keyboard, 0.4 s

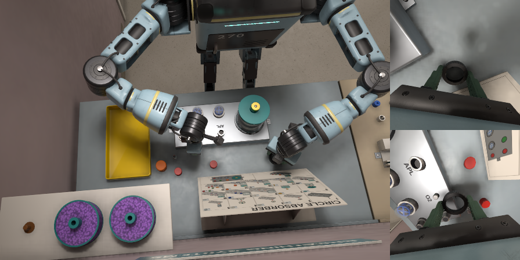R -25 1047 280, 0 100 0, -5 0 -100, 55. L 290 1119 248, 1 100 0, 81 -1 -58, 54. Base. Camera 1133, -2 95 31, 100 2 0

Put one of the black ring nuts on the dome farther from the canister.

R> d3 r17 w53 q29 x7 L> x7
